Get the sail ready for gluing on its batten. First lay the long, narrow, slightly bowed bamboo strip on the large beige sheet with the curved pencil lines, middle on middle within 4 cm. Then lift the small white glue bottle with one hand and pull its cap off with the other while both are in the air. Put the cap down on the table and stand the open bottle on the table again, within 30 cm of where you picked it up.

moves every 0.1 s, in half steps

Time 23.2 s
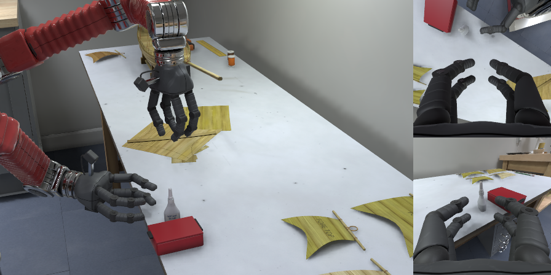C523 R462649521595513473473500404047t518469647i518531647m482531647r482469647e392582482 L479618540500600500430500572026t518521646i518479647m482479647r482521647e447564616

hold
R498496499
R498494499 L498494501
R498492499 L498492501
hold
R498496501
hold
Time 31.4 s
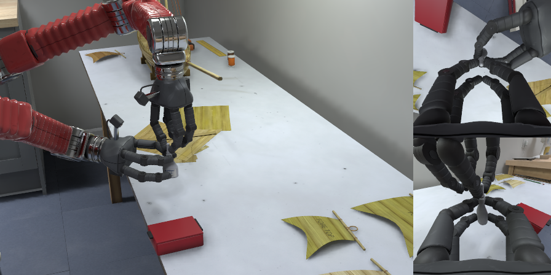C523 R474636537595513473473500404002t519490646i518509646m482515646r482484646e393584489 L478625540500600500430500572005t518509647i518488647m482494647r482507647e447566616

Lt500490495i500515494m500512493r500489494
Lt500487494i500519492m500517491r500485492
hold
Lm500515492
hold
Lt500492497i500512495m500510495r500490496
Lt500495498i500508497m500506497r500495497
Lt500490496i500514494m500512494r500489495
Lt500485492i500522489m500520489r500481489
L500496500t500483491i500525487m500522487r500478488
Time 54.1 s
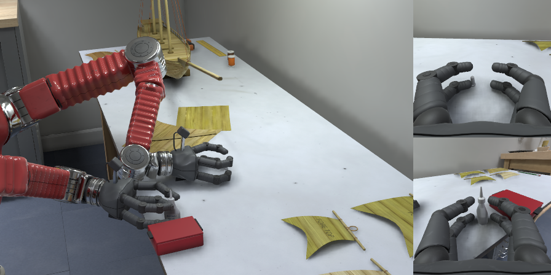C523 R475653518595513473473500404027t519477646i518521646m482526646r482475647e395604467 L508654574596514525526500403030t518523631i518477631m482473630r482523631e455602629

Rt500492500i500510500m500508500r500492500 Lm500501501
Rm500504500r500496500
Rm500501500r500499500 Lm500502501
Rm500499500r500501500 L500500500m500503501
Rm500498500 Lm500503500
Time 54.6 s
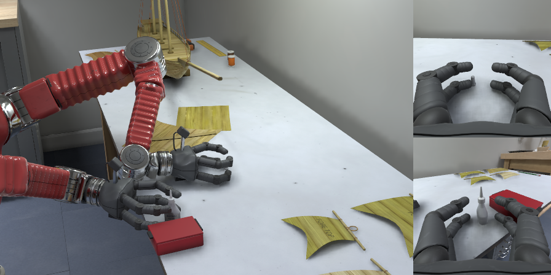C523 R475653518595513473473500404045t519470646i518531646m482533646r482468647e395604467 L508654574596514525526500403030t518523631i518477631m482475631r482523631e455602629

Lm500503500
hold
hold
Lm500502499
hold
Lm500503499
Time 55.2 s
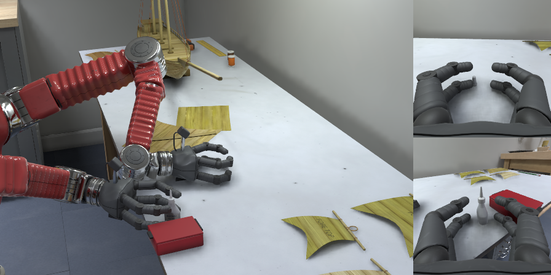C523 R475653518595513473473500404045t519470646i518531646m482531646r482468647e395604467 L508654574596514525526500403030t518523631i518477631m482477631r482523631e455602629

hold
hold
hold
R496498501 L496500501
R491496502 L494498500m500501500
R482494505 L486492498
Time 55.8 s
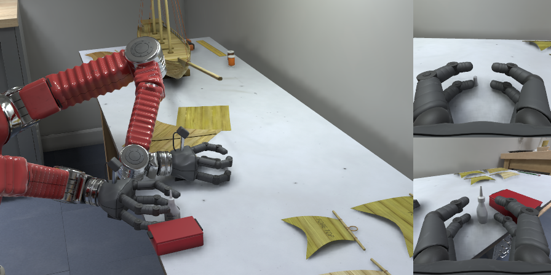C523 R475653518595513473473500404045t519470646i518531646m482531646r482468647e395603467 L508654574596514525526500403029t518522631i518477631m482478631r482523631e455602629

R470492510 L479484494m500499500
R457484513 L469472492
R446474516 L463458490
R441466517 L463450490m500499500
R448462515 L469450493e488458492
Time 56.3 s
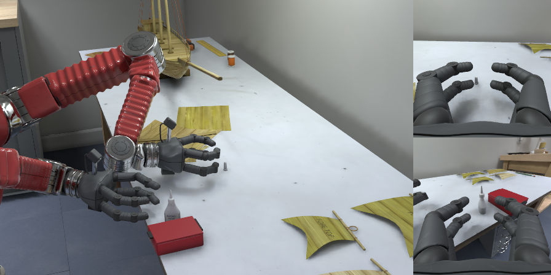C523 R463648521595513473473500404045t519470646i518531646m482531646r482468647e394599467 L500646572596514525526500403029t518522631i518477631m482477631r482523631e454598628

R461466512e491460512 L476456496e486458490
R473476509e491458516 L482466497
R484484506e494474513 L490482499
hold
hold
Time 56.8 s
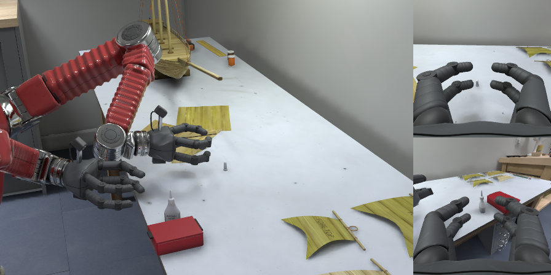C523 R456643523595513473473500404045t519470646i518531646m482531646r482468647e392592469 L496639571596514525526500403029t518522631i518477631m482477631r482523631e452591627

R498498501
hold
hold
hold
hold
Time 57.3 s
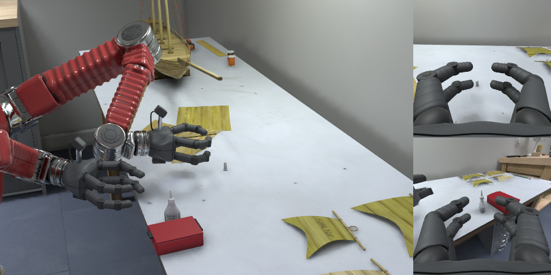C523 R456643523595513473473500404045t519470646i518531646m482531646r482468647e392592469 L496639571596514525526500403029t518522631i518477631m482477631r482523631e452591627

hold
hold
hold
hold
hold
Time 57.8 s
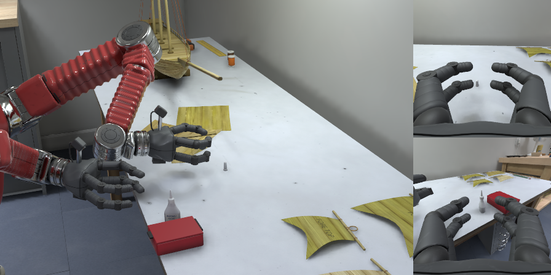C523 R456643523595513473473500404045t519470646i518531646m482531646r482468647e392592469 L496639571596514525526500403029t518522631i518477631m482477631r482523631e452591627

done
